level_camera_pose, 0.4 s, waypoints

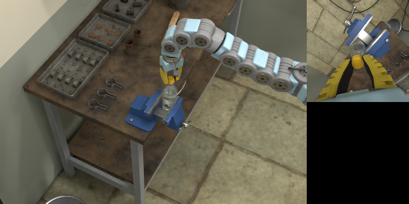R 69 1426 1219, 0 100 0, -90 0 -43, 25. Base. Camera 1656, 0 79 61, 100 0 0
R517857555500600500410500457025 B500500500

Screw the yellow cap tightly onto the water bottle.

R517857555500600500409500541015
